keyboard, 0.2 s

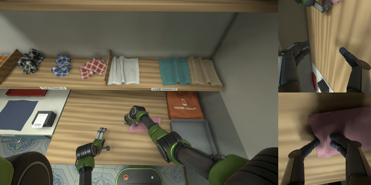R -53 994 390, 10 100 0, 100 -10 -1, 27, tips 0 -22 145, 12 22 146, -12 22 146. L -241 876 265, 12 58 80, -9 81 -58, 78, tips 0 49 145, 12 -47 146, -12 -47 146. Base. Head 0 54. Camera 1013, 0 81 58, 100 0 0

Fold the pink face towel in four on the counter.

R> d2 r1 l1 x8 thumb 0 2 -1 index 0 -3 0 middle 0 -2 0
